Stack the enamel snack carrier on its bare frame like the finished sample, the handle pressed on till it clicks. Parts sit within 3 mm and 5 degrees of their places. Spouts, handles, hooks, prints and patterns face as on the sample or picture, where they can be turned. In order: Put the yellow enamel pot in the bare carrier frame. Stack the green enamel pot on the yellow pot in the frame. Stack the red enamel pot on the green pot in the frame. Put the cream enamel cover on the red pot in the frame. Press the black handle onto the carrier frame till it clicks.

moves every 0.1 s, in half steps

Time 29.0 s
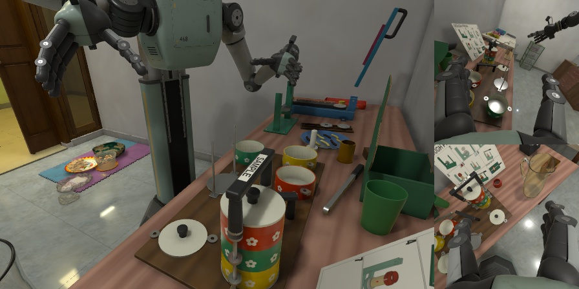C525 R446516357531573439408508463126t500425645i523574647m500574647r477574647e353461423 L545528453456506411413473541126t500576645i523426647m500426647r477426647e546560573

R500498503 L500498503
R506498506503502497500t500503500i500496500m500496500r500496500 L506496509
R515498510509502492500t500505500i500495500m500495500r500495500 L515494516
R528500517519504485500 L527486527
R542500526528508478500t500504500i500496500m500496500r500496500 L538472539
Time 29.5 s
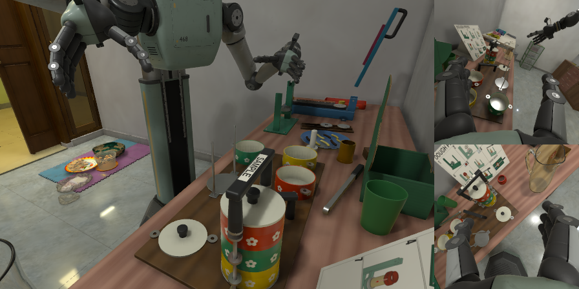C525 R450516360536576446408520467121t500430645i523568647m500568647r477568647e354462421 L549525457456507411413473541126t500576645i523426647m500426647r477426647e547559575

R558504533537510472500t500501500i500501500m500501500r500501500 L546458544
R573508537546510469500t500507502i500496501m500496501r500496501 L550448549
R583514542553510471500t500500499i500499500m500499500r500499500 L550450549
R587518546557510475500t500502500i500499500m500499500r500499500 L546460544
R582520543552508482500t500510502i500495501m500495501r500495501e584614415 L536472534e514486511
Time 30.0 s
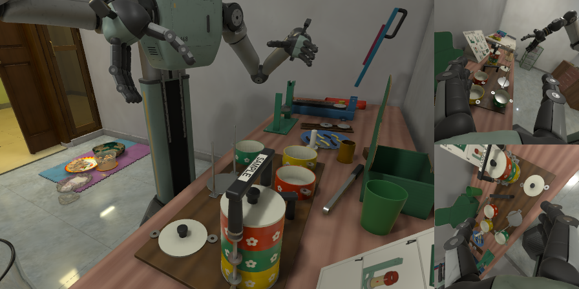C525 R470519370551582476414550490116t500433646i523566647m500566647r477566647e365480404 L561515468456507411413473541126t500576645i523426647m500426647r477426647e555551582

R576522540547504491500t500500499i500500499m500500499r500500499e581576434 L524486524e507492507
R573520540542502495500t500504501i500498500m500498500r500498500e575536448 L515494519e504494507
R577520542541502499500t500495498i500502499m500502499r500502499e577518453 Le501496504
R583526545541500505500e584508454
R587530543538500510500e599502453
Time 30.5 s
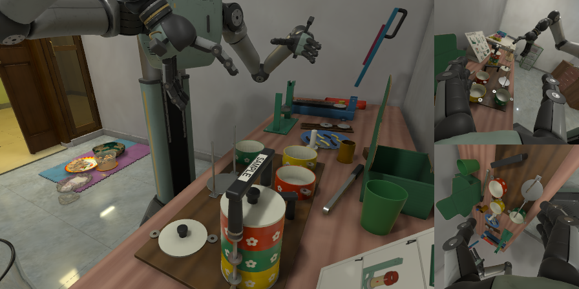C525 R494526383552585512415550516114t500433645i523565647m500565647r477565647e387491389 L565513472456507411413473541126t500576645i523426647m500426647r477426647e556550583

R587532543534500514500e606496457
R589534548530500519500i500501500m500501500r500501500e611484464 L500498503
R589536550524500524500e622478473
R589536550517500526500e627468479
R587538549510500527500e629454491
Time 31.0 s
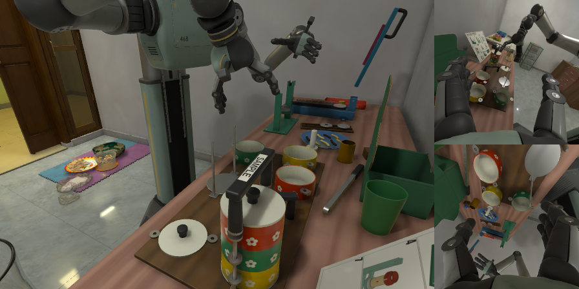C525 R518537396533589532407526525117t500432645i523566647m500566647r477566647e418486380 L565513472456507411413473541126t500576645i523426647m500426647r477426647e556550583

R586540547501504530500e636446504
R584542549495506530500e643444520
R583546550488506528500e644442535
R583548550481508527500e647444552
R582550549477510522500e641452566
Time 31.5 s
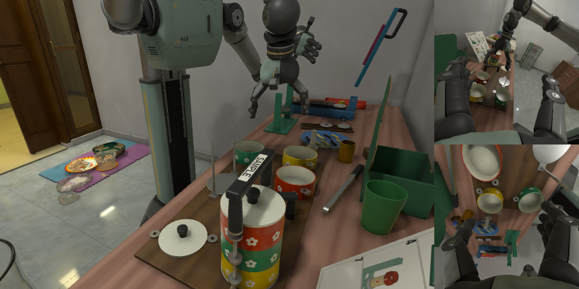C525 R541549408509597522405502530117t500432645i523566647m500566647r477566647e456471387 L565513472456507411413473541126t500576645i523426647m500426647r477426647e556550583

R579554549474510520500e635462580
R572560545474510514500e619490582
R566566542474510508500
R555570536482508504500
R542570529490504501500
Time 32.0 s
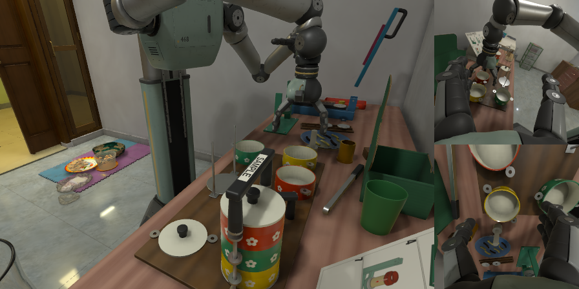C525 R559567419500600502408499538117t500432645i523566647m500566647r477566647e487471407 L566513472456507411413473541126t500576645i523426647m500426647r477426647e556550583

R524558516494502500500
R508542509
R500520503499500499500
hold
hold
hold
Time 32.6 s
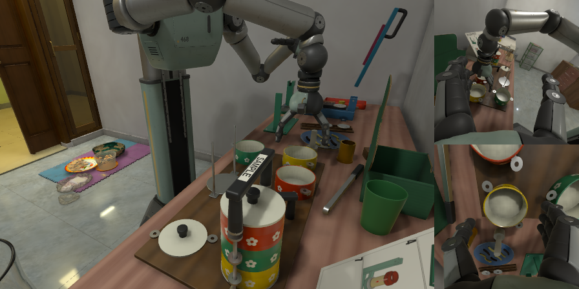C525 R562575420500600500408500539117t500432645i523566647m500566647r477566647e492477412 L565513472456507411413473541126t500576645i523426647m500426647r477426647e556550583

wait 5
R496496501 L494498500
R494496500
hold
hold
hold
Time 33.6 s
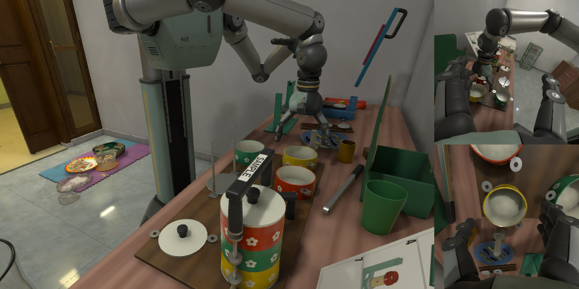C525 R561574420500600500408500539117t500432645i523566647m500566647r477566647e492477412 L565513472456507411413473541126t500576645i523426647m500426647r477426647e556550583

R496514499
R494532497
R496544496
R497548494497500500500t500503500i500499500m500499500r500499500
R496544499t500506500i500495500m500495500r500495500
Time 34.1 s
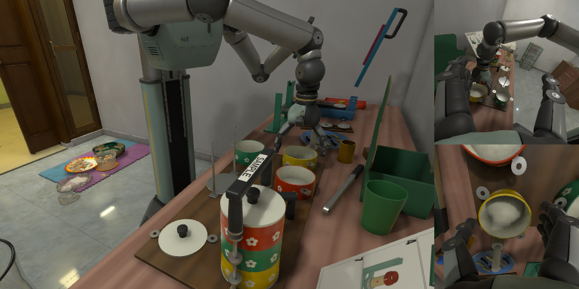C525 R561585419500600499408500539115t500434645i523566647m500566647r477566647e493482412 L565513472456507411413473541126t500576645i523426647m500426647r477426647e556550583

R497534500t500509500i500492500m500492500r500492500
R497518500t500510500i500490500m500490500r500490500
R497504500t500508500i500489500m500489500r500489500
Rt500494500i500489500m500489500r500489500
Rt500495500i500501500m500499500r500501500
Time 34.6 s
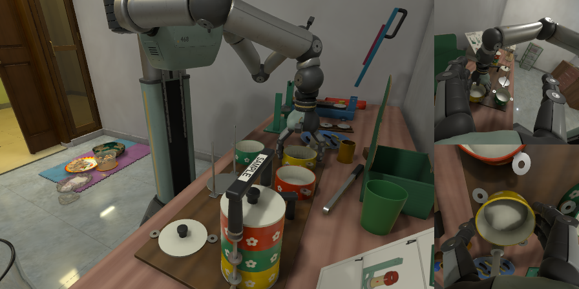C525 R561588419500600499408500539099t500437645i523551647m500554647r477552647e493486413 L565513472456507411413473541126t500576645i523426647m500426647r477426647e556550583

Rt500505501i500501500m500499500r500501500
Rt500517502i500498500m500499500r500497500
Rt500520502i500492501m500492501r500492501
Rt500516502m500488502r500491501
Rt500518500i500491500m500482501r500485500
Rm500482500
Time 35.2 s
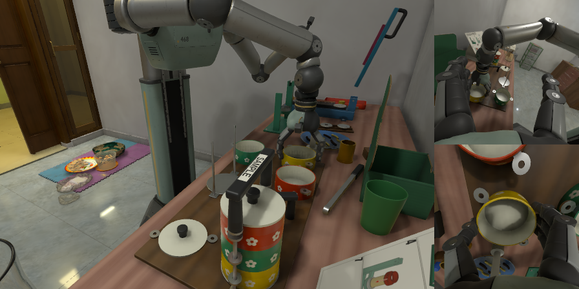C525 R561588419500600499408500539096t500442646i523549647m500556647r477553647e493485413 L565513472456507411413473541126t500576645i523426647m500426647r477426647e556550583

R497496500m500483500
R494482500500502500500i500494500m500485500r500488500
R492460497500506500500
R485434493500512500500
R476414490501518499500
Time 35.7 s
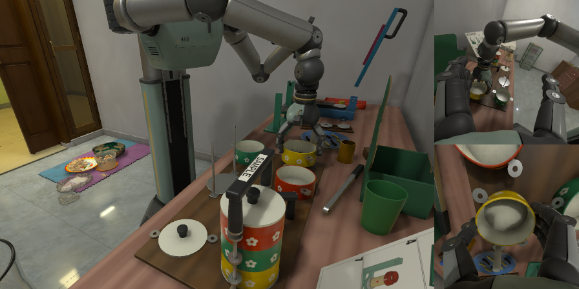C525 R560581418500600499410500543096t500441645i523548647m500554647r477552647e491481410 L565513472456507411413473541126t500576645i523426647m500426647r477426647e556550583

R465406484501522499500e461438466
R455402480500524500500e456426470
R446408477500524500500e452422474
R437414473501526501500e441426471
R425428467501526501500e431442467
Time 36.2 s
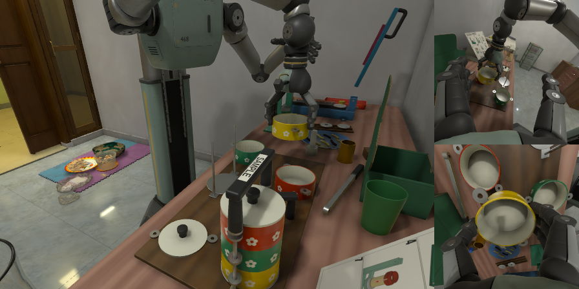C525 R549558413500600499420501560096t500441645i523548647m500554647r477552647e477461401 L565513472456507411413473541126t500576645i523426647m500426647r477426647e556550583

R417436461501526501500e423442470
R410450460501524501500e418454471
R406460458500524500500e411472467 L497496500
R404474457500526500500e410484468
R403484455501526501500e411478478
